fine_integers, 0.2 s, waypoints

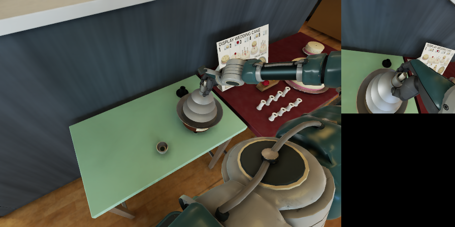R 404 -510 241, 14 17 -98, 76 -65 0, 33, tips 15 23 124, 23 70 125, 6 71 125, -10 43 56, -22 42 51. Base. Head -41 54. Camera 107 -55 783, 44 -38 -81, -65 -76 0
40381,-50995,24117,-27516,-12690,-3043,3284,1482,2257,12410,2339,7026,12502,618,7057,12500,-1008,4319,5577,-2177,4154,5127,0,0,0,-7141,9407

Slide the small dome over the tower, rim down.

40382,-50925,23852,-27415,-12705,-3189,3658,1489,2134,12416,2373,7260,12545,619,7299,12521,-1022,4350,5551,-2104,4066,5211,-2,-39,3,-7134,9407
